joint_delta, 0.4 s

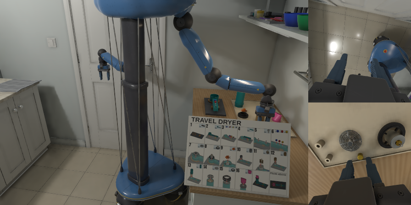R joints 72 28 59 -10 -86 -99, 208 -726 867, -15 -8 -99, 46 -89 0, 31. L joints 90 0 110 0 -110 -60, 80 564 931, 0 0 -100, 50 -87 0, 56. Torso joints 778. Base. Camera -1067 -945 1547, 70 58 -42, 64 -77 0

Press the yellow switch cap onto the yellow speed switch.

R501505484499512503500 B500500500
